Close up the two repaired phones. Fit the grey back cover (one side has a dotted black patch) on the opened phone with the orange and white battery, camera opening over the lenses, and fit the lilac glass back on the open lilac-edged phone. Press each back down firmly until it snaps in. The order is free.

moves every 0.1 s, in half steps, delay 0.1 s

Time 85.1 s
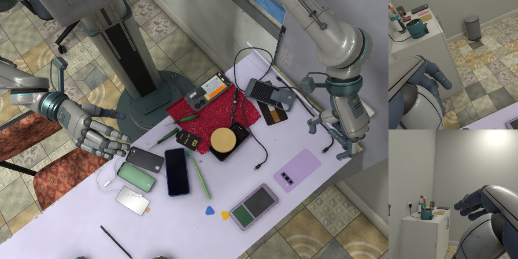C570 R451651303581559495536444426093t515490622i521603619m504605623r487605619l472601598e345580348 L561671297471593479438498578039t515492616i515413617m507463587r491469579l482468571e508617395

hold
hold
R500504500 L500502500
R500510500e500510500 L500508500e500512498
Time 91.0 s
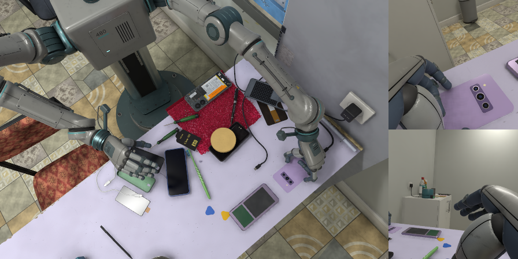C570 R450713304581558495536444426093t515490622i521603619m504605623r487605619l472601598e345642348 L560743297469593480438496578038t515492616i515414616m507463587r491469579l482468571e508686393

Lt499497496i499502495
Lt500495497i500502499r500500499
Lt501491499i501508500m500501497r500501497l501500498
Lt501487498i501515499m500502496r500501496l501501496
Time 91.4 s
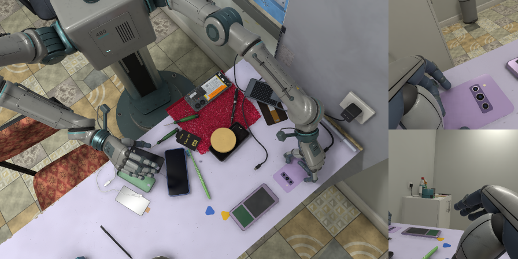C570 R450713304581558495536444426093t515490622i521603619m504605623r487605619l472601598e345642348 L560744296470593480438496578034t515489614i515415614m507463587r491469578l482468570e508686393

Lt501487497i501516497m500502496r500501496l502501496
Lm500502496r500501496l502501496
Lt501489498m500502496r500501496l502500496
Li501515498m500501496r500501496l501501496
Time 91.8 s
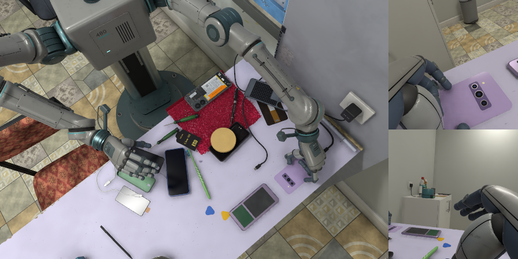C570 R450713304581558495536444426093t515490622i521603619m504605623r487605619l472601598e345642348 L560744296470593480438497578031t515487613i516416614m507466582r492470574l483469565e508686393

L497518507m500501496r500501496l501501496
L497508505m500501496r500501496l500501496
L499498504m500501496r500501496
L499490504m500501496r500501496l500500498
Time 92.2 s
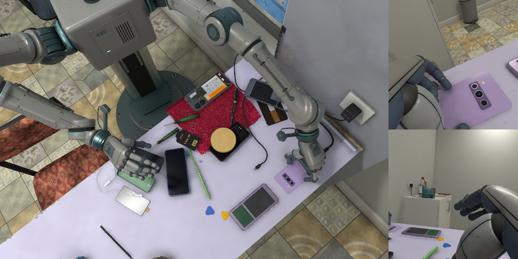C570 R451713304581558495536444426093t515490622i521603619m504605623r487605619l472601598e345643348 L560744296469593481438496578030t515487613i516416614m507467577r492471570l484470560e508686393

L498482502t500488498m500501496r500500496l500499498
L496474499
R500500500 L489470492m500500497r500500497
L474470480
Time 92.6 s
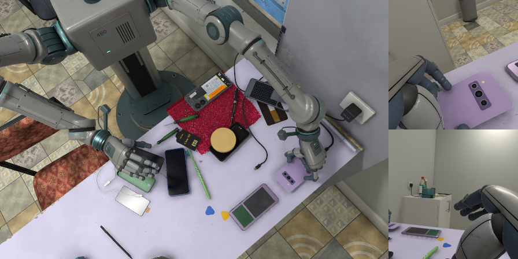C570 R451713304581558495536444426093t515490622i521603619m504605623r487605619l472601598e345642348 L559739296469593482438495578018t515480612i516426613m507468572r492472566l483469557e507683393

L460472468498500498500t500497499i500502499m500499498r500500497
L451480463t500511497i499488497m500496516r499497512l499498514
L468492477t500509500i499490500m500496515l499499513
L488500490t500511499i499489499m499496513l499498511
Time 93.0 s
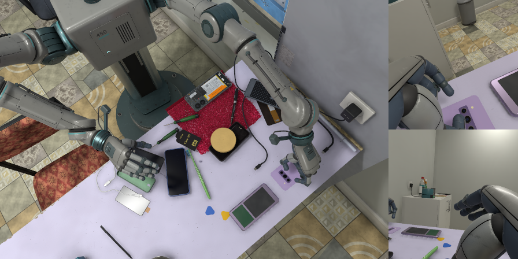C570 R451713304581558495536444426093t515490622i521603619m504605623r487605619l472601598e345642348 L550734290470593481438496578024t515483610i516422611m507466583r491470575l482469567e504679390

Lt500504499i499496499r500499503l500499504
hold
Li500500499
L503500504t500504506i500495507
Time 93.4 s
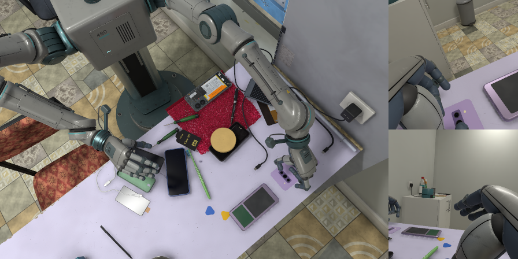C570 R451713304581558495536444426093t515490622i521603619m504605623r487605619l472601598e345642348 L551734290469593481438496578031t515487609i515418610m506463587r491469578l482468570e503679390

L510502511t500505507
L518502521500502500500
L525504530
L530510534500502500500
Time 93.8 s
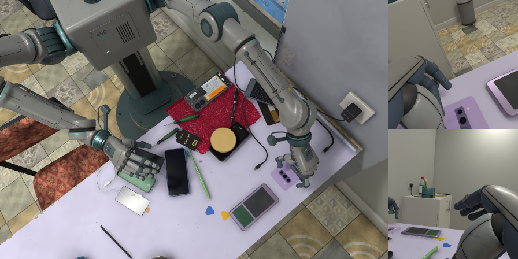C570 R451713303581558495536444426093t515490622i521603619m504605623r487605619l472601598e345642348 L553735293469593481438496579038t515492616i515413617m506463587r491469578l482468570e506677393

L525522530
L518528521
L510528511
L505528503
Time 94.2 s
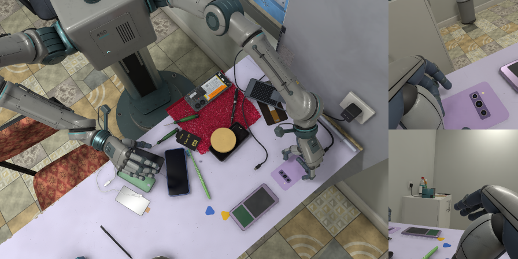C570 R451713304581558495536444426093t515490622i521603619m504605623r487605619l472601598e345642348 L558740298469593481439496579038t515492616i515413617m506463587r491469578l482468570e509678396

L502526502
L500524500
L500524500
L498528500502502502500
